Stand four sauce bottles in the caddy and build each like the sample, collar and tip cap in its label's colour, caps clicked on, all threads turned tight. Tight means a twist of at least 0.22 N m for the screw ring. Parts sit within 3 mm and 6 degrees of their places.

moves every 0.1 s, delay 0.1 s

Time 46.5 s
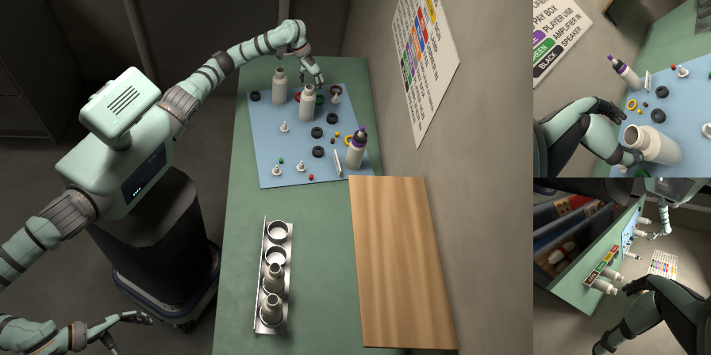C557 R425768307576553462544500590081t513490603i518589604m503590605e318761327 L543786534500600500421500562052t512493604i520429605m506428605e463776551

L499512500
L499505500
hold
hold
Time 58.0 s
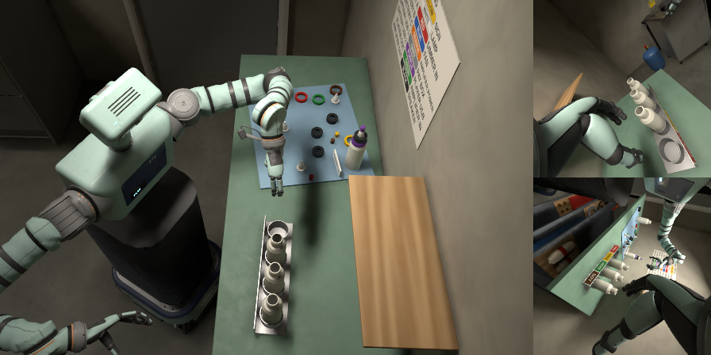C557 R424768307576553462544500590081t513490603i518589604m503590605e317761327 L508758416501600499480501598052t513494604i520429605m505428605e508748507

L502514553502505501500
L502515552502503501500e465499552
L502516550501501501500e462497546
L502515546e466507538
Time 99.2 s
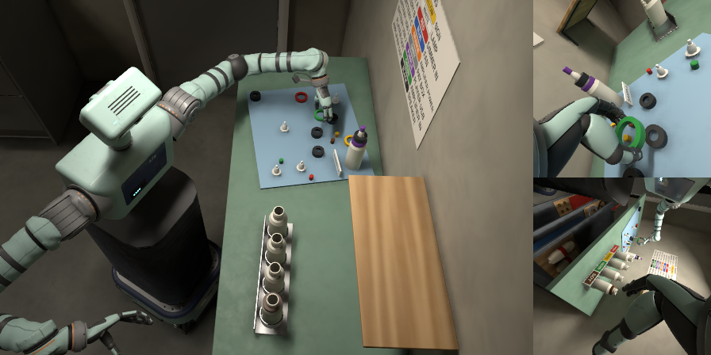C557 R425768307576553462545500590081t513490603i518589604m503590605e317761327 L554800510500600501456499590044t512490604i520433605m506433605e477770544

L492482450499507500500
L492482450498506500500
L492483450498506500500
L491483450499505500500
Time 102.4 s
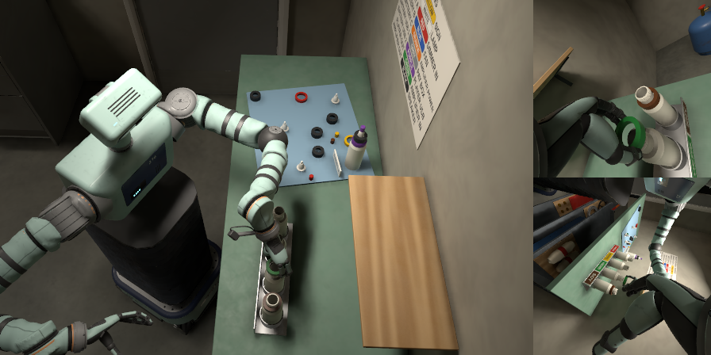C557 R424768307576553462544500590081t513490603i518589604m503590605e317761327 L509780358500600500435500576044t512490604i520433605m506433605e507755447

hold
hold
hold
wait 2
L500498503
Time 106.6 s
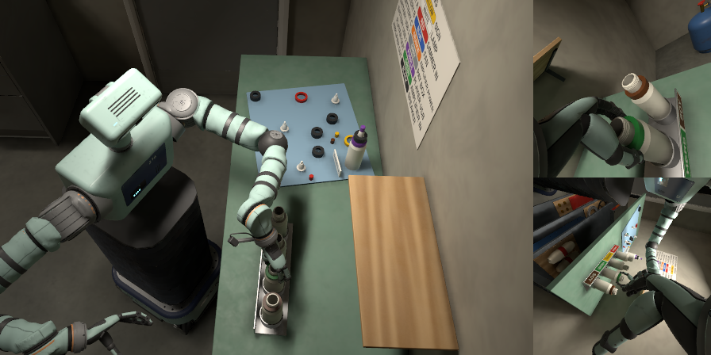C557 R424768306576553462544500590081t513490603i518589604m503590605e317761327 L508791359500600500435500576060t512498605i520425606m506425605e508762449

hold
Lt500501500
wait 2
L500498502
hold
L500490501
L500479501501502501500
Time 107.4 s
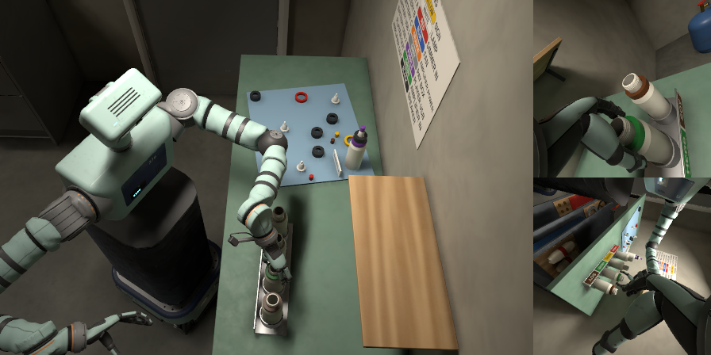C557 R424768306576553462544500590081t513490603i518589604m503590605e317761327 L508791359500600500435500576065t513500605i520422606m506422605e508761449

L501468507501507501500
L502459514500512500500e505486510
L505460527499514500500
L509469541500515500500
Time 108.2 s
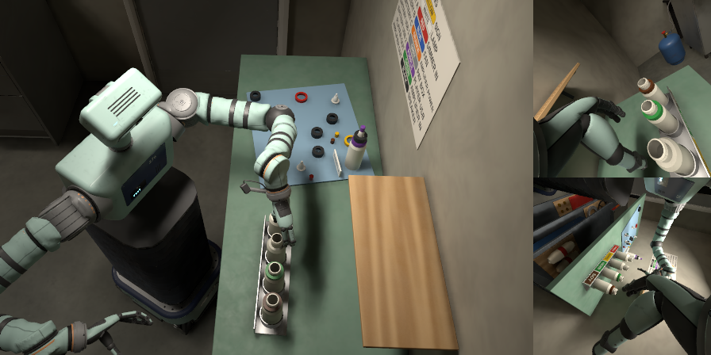C557 R424768307576553462544500590081t513490603i518589604m503590605e317761327 L514768384500600499464501593065t513500605i520422606m506422605e514755476

L512496554501509500500e497507548
L513498554501508501500e494505547
L513500554501507501500e491504547
L513503554501506501500e488504545
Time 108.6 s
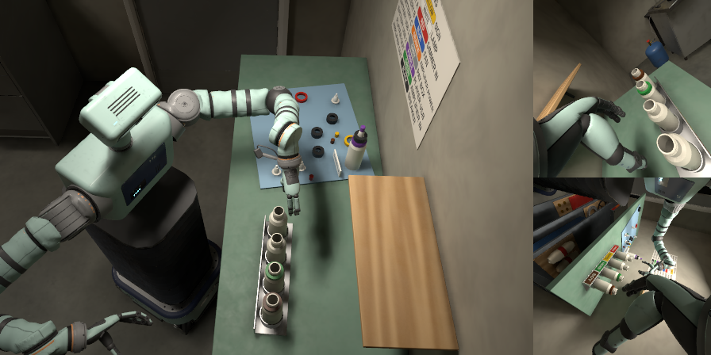C557 R424768307576553462544500590081t513490603i518589604m503590605e317761327 L520767407500600499477501597065t513500605i520422606m506422605e512757498

L514504554501505501500e484503544
L514504554501504501500e481501543
L514506554501503500500e479500541
L515508553e478500537
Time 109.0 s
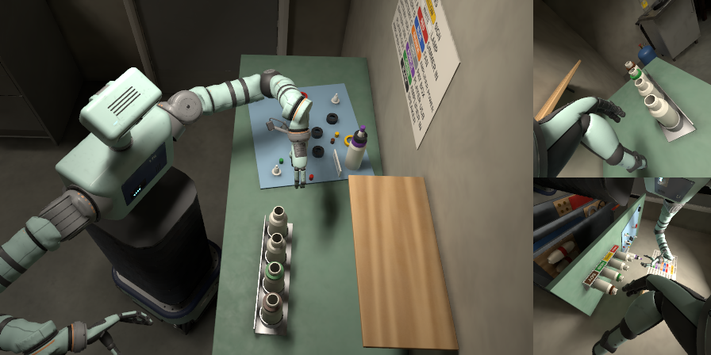C557 R424768307576553462544500590081t513490603i518589604m503590605e317761327 L527768430500600499485501599065t513500605i520422606m506422605e503758518

L517509552e478499532
L518510551501499501500e477499530
L518511550501498501500e479502525
L519513550502497500500e482506519
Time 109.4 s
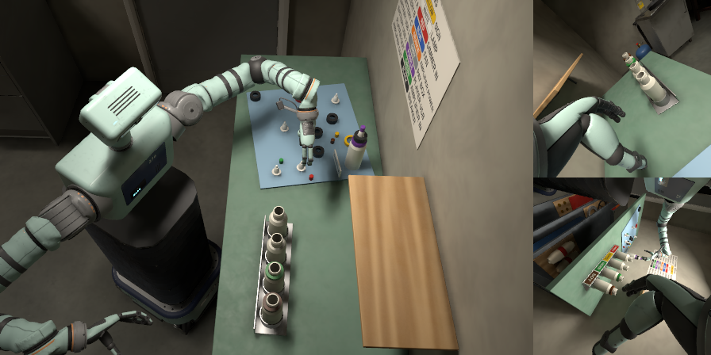C557 R424768307576553462544500590081t513490603i518589604m503590605e317761327 L534773453500600499485501599065t513500605i520422606m506422605e493759531

L521515549502495500500
L523516548501494500500
L525518546501493500500
L526520544502492500500
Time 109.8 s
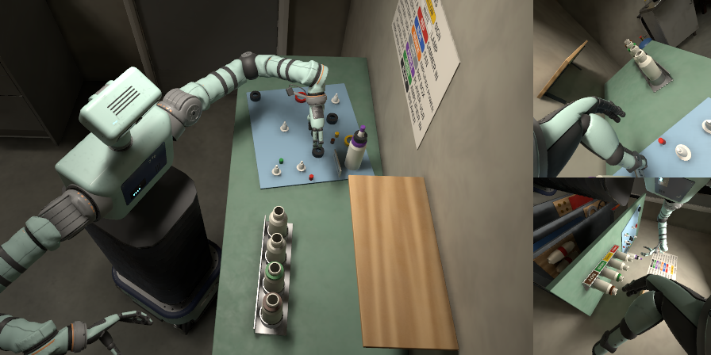C557 R424768307576553462544500590081t513490603i518589604m503590605e317761327 L545779473500600499478501597065t513500605i520422606m506422605e487763537

L528522542501491500500
L531523539501489500500
L533526535501488500500
L535528531501487500500e511515486
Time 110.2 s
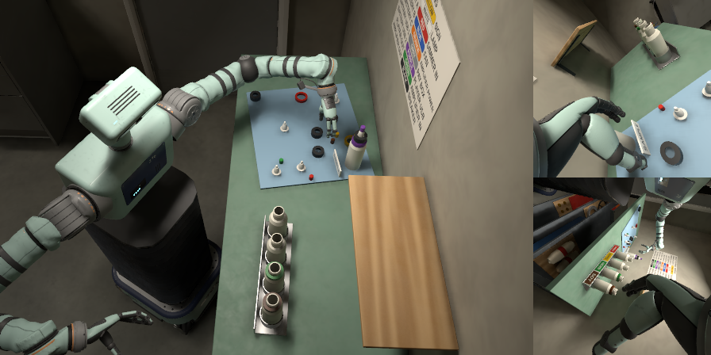C557 R424768307576553462544500590081t513490603i518589604m503590605e317761327 L560791493499600499462501593065t513500605i520422606m506422605e488768536

L536530525502486500500e515516481
L537532520502485499500
L537533514501484499500
L534533509501484499500
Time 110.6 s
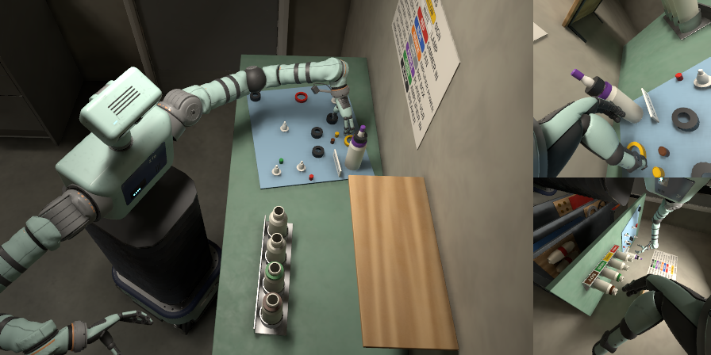C557 R425768307576553462544500590081t513490603i518589604m503590605e317761327 L577805501499600499443500582065t513500605i520422606m506422605e495774526

L525529504502487499500
L514521501502491499500
L505512501501494499500
hold
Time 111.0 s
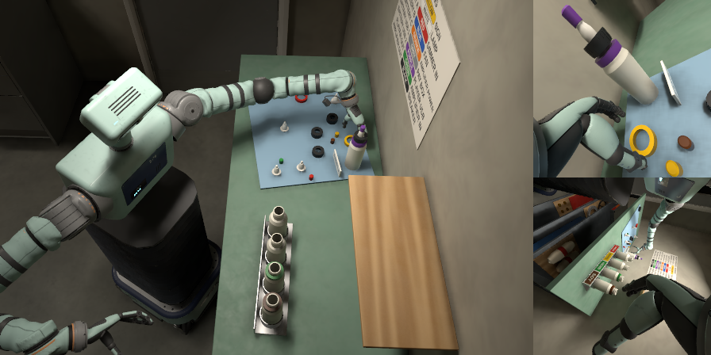C557 R425768307576553462544500590081t513490603i518589604m503590605e317761327 L585814502499600500432499574065t513500605i520422606m506422605e499776520

hold
hold
L500499500
hold
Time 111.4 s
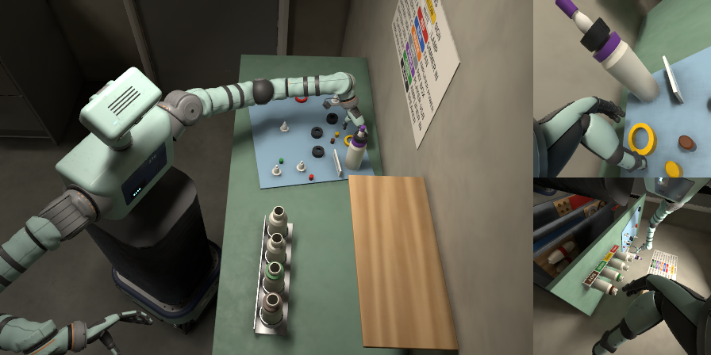C557 R424768307576553462544500590081t513490603i518589604m503590605e317761327 L585815502499600500431499573065t513500605i520422606m506422605e499777520

L499500500
L499506499
L499512499
L499516499
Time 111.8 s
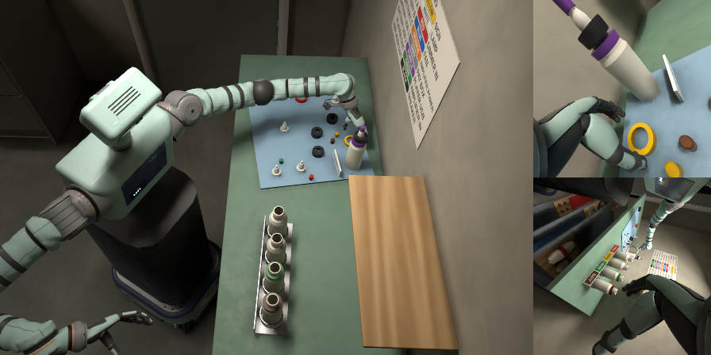C557 R424768307576553462544500590081t513490603i518589604m503590605e317761327 L585817502499600500431499573065t513500605i520422606m506422605e499778519

L499516499500500499500
L499513500
L499508500
L499503500
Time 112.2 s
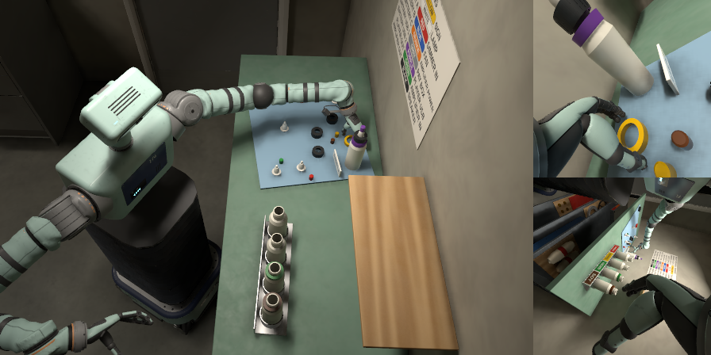C557 R425768307576553462544500590081t513490603i518589604m503590605e317761327 L585824502500600500431500573065t513500605i520422606m506422605e498781518

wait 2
Lm500499500
hold
L498499500
L498499499
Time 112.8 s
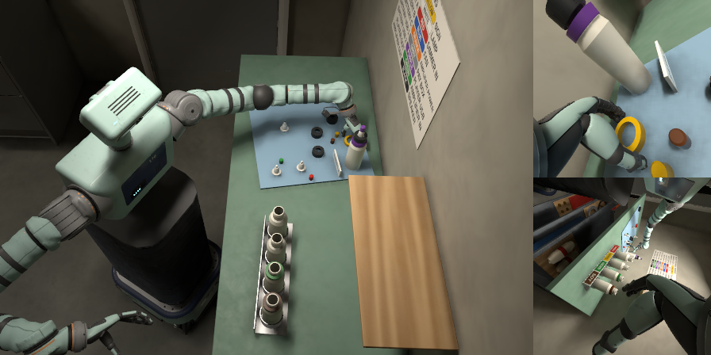C557 R424768307576553462544500590081t513490603i518589604m503590605e317761327 L585825502500600500431500573066t513500605i520422606m506422605e498781518

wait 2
Lt500499500m500501500
L499498500t500495500i500504500m500505500
hold
Lt500496500i500504500m500505500
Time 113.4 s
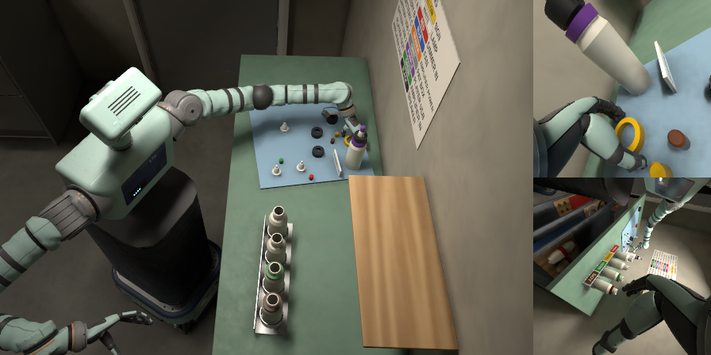C557 R425768307576553462544500590081t513490603i518589604m503590605e317761327 L585825501500600500431500573059t513497605i520425606m505425605e498781518

Lt500496500i500504500m500505500
Lt500496500i500504500m500505500
Lt500496500i500504500m500505500
Lt500496500i500504500m500505500
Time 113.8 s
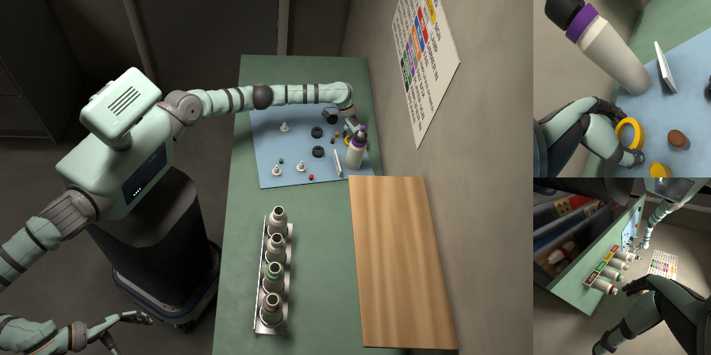C557 R424768307576553462544500590081t513490603i518589604m503590605e317761327 L585825501500600500431500573049t513492605i520430606m505431605e498781518

Lt500496500i500505500m500505500
Lt500501500i500505500m500499500
Li500505500m500499500
Lt500495500i500501500m500502500
Lt501487499i499503499m500506499
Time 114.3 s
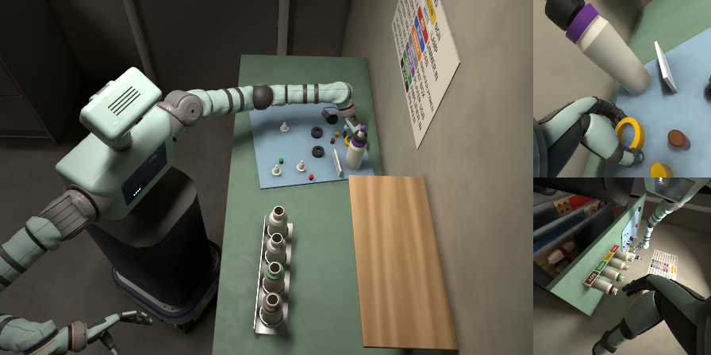C557 R424768307576553462544500590081t513490603i518589604m503590605e317761327 L585825501500600500431500573048t513493605i520434606m505431605e498781518

Lt501481498i499506499m500509498
Li499508499
Lt501482498i499509499m500510498
hold
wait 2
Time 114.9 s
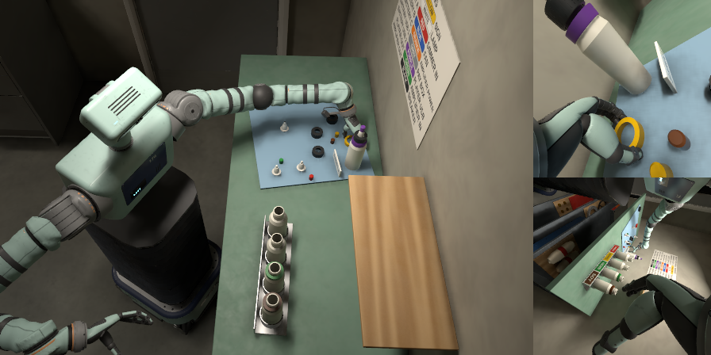C557 R425768307576553462544500590081t513490603i518589604m503590605e317761327 L585825501500600500431500573044t513490605i520434605m505433605e498781518

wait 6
L497491501500502500500
L493480503500505500500
L482471503499508500500
L470464500499511500500
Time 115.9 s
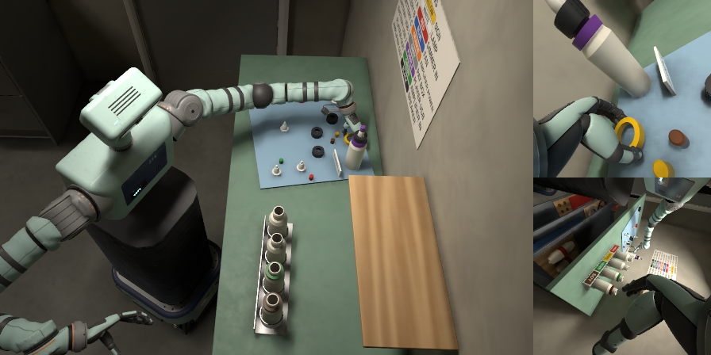C557 R425768307576553462544500590081t513490603i518589604m503590605e317761327 L581817502500600500437500577044t513490605i520434605m505433605e496779522

L464462493500513501500
L463463483500513501500
L465466474499512501500
L468470468499511501500
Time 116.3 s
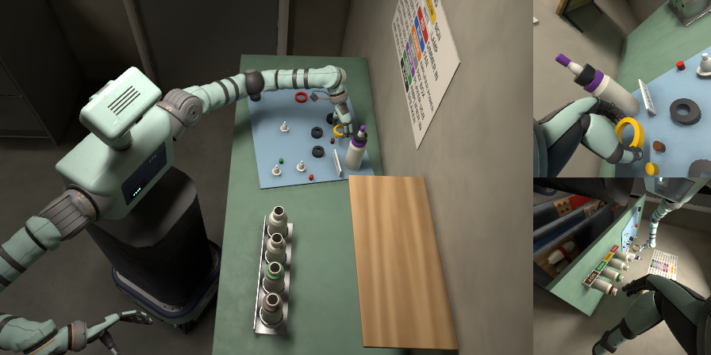C557 R424768307576553462544500590081t513490603i518589604m503590605e317761327 L568803497501600501450500587044t513490605i520434605m505433605e488775533

L470473463499509501500
L471475460499508501500
L473477457499507501500
L475479456499506501500
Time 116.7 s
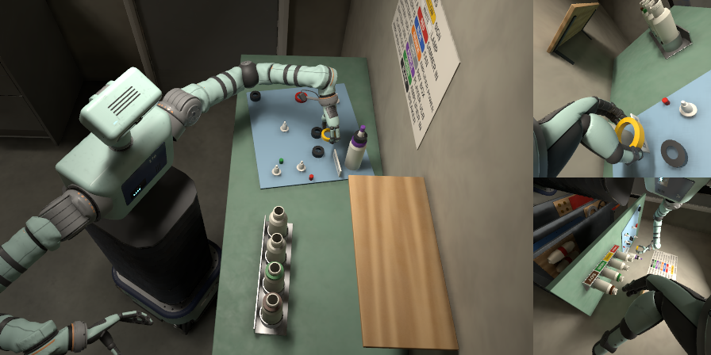C557 R424768307576553462545500590081t513490603i518589604m503590605e317761327 L553791478501600501463499593044t513490605i520434605m505433605e488769536

L476481454499505501500
L477483452499504501500
L478484452
L479485452e517497482
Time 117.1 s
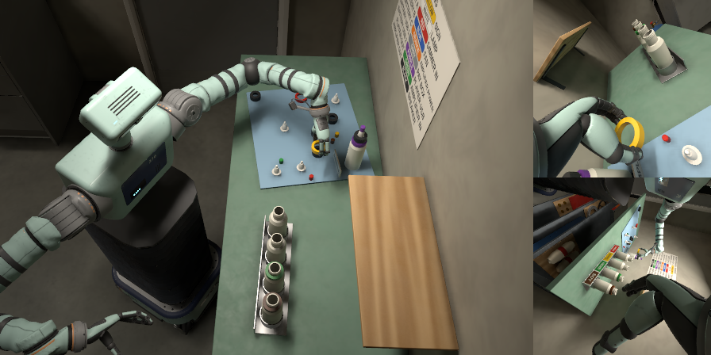C557 R425768307576553462545500590081t513490603i518589604m503590605e317761327 L544785460500600501468499595044t513490605i520434605m505433605e493764531

L479486451e520500476
L480487450498499500500e521500473
L480489450499497500500e522499468
L480490450499496500500
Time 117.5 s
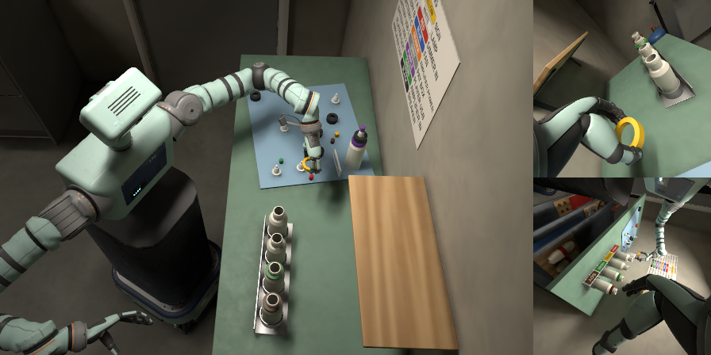C557 R424768307576553462545500590081t513490603i518589604m503590605e317761327 L536780438500600501467499594044t513490605i520434605m505433605e502763519

L480490449498495500500
L479492449499494500500t500482497
L479493449499493500500
L479494449499491499500e515499452
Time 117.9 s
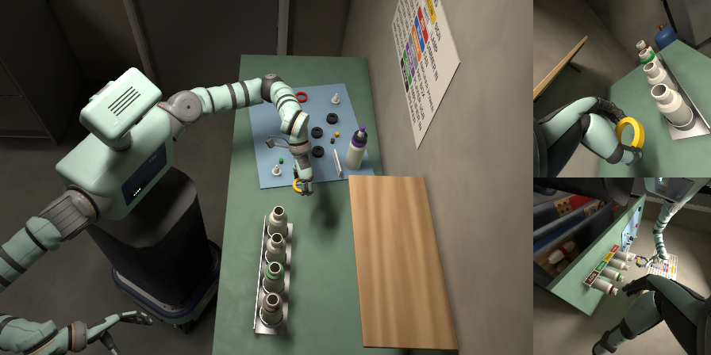C557 R424768307576553462545500590081t513490603i518589604m503590605e317761327 L527777416499600501459498591044t513490605i520434605m505433605e510761502

L478496450499490499500e512499449
L477497450499489500500
L477499452498488500500
L476502456498488499500
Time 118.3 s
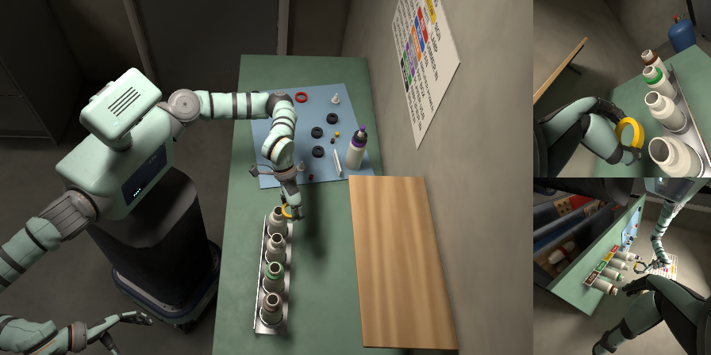C557 R424768306576553462545500590081t513490603i518589604m503590605e317761327 L517776394499600501445499584044t512490605i520434605m505433605e514758479

L481505468499490499500
L488508481499493499500
L493506492499496500500
hold
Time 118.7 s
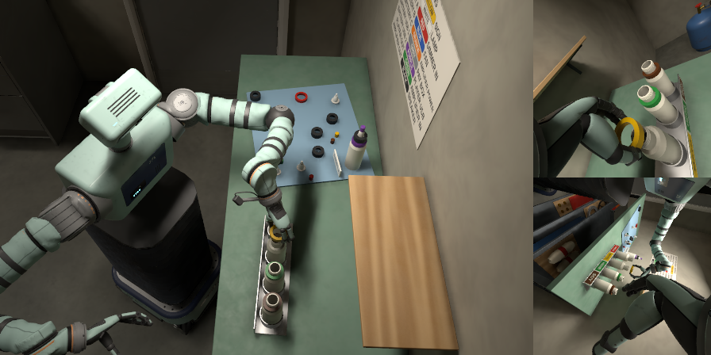C557 R424768306576553462545500590081t513490603i518589604m503590605e317761327 L510780381500600500435500576044t512490605i520434605m505433605e513757468

hold
hold
hold
hold
hold
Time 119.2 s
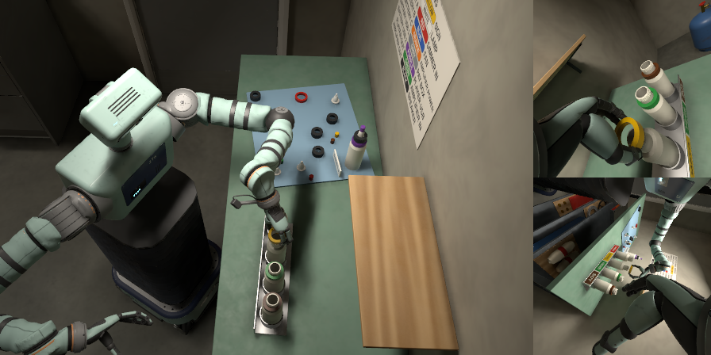C557 R424768306576553462544500590081t513490603i518589604m503590605e317761327 L510780381500600500434500575044t512490605i520434605m505433605e513757468

L500499502
hold
L500498502
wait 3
L499500501
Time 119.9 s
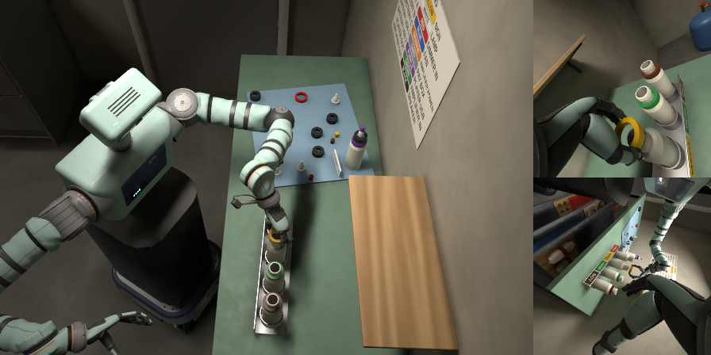C557 R424768306576553462544500590081t513490603i518589604m503590605e317761327 L510780381500600500434500575044t512490605i520434605m505433605e513757468

L499501501
L499503501
L499504502
L500504502
